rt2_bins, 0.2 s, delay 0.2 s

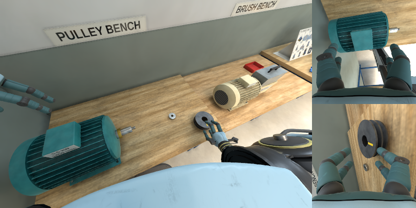R 282 -391 922, 87 -13 -47, -47 6 -88, 57, tips 19 -36 131, 19 37 131, -19 37 131, -19 -37 131. L 362 307 1279, 0 0 -100, 0 -100 0, 112, tips 19 66 131, 19 -66 131, -19 -66 131, -19 66 131. Base. Head -14 55. Camera 121 -18 1523, 56 -14 -82, -25 -97 0

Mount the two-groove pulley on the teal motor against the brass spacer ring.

0 130 128 106 129 128 127 125 128 128 128 128 128 128 128 128 128 128 128 128 128 128 128 128 128 128 0 128 128 128 128 128 128 128 128 128 128 128 128 128 128 128 128 128
